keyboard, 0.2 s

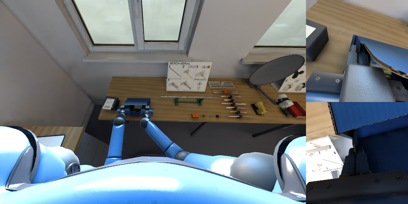R -42 751 466, 4 41 91, -100 -6 7, 6. L -231 749 470, -1 41 91, 100 -7 4, 6. Base. Camera 874, 0 83 55, 100 0 0

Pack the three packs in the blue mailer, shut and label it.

R> i1 x6 L> x6
